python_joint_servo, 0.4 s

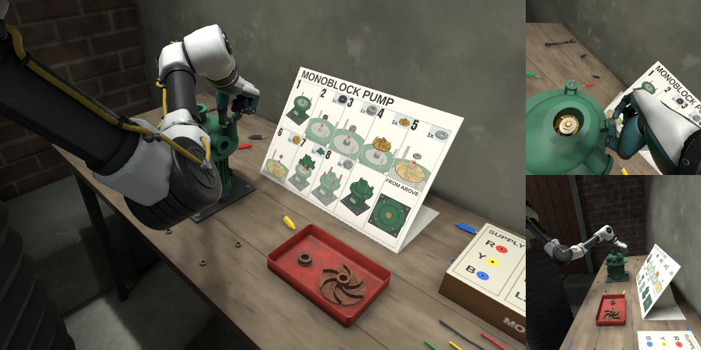R joints 11 34 97 15 -77 43, 482 -459 193, 2 9 -100, 79 -61 -4, 5, tips 17 33 107, 18 60 108, 6 45 63, -10 42 56, -22 42 51. Torso joints 443. Base. Camera -315 -439 592, 82 -9 -57, -12 -99 -1
arm.servo_j([0.184, 0.591, 1.695, 0.256, -1.349, 0.748])
arm.gripper.move(0.005)
arm.move_thumb(0.017, 0.033, 0.107)
arm.move_index(0.018, 0.060, 0.108)
arm.move_middle(0.006, 0.045, 0.063)
arm.move_ring(-0.010, 0.042, 0.056)
arm.move_little(-0.022, 0.042, 0.051)
torso.move(0.443)
base.move(0.000, 0.000, 0.000)

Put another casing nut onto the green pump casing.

arm.servo_j([0.183, 0.591, 1.696, 0.256, -1.349, 0.750])
arm.gripper.move(0.011)
arm.move_thumb(0.018, 0.028, 0.107)
arm.move_index(0.017, 0.065, 0.108)
arm.move_middle(0.006, 0.044, 0.071)
arm.move_ring(-0.010, 0.040, 0.063)
arm.move_little(-0.021, 0.039, 0.058)
